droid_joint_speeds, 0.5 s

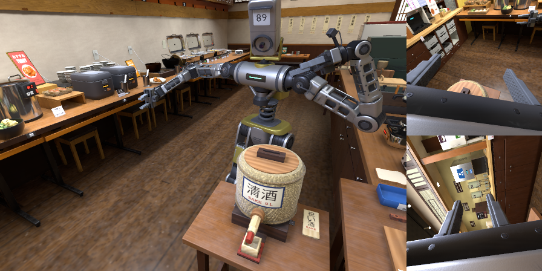R joints 16 85 -37 82 25 40 147, 521 -464 1075, 87 49 0, 0 0 -100, 42. L joints -8 64 78 137 -56 81 -17, 266 277 1300, 71 -64 -30, -70 -61 -37, 110. Torso joints 456. Base. Camera 1061 621 1446, -61 -66 -45, -72 69 -3

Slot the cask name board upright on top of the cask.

[0.00, 0.00, 0.00, 0.00, 0.00, 0.00, 0.00, 0.62, -0.08, -0.16, -0.19, -0.36, -0.19, 0.07, -0.31, 0.00, 0.000, 0.000, 0.000, 0.000]
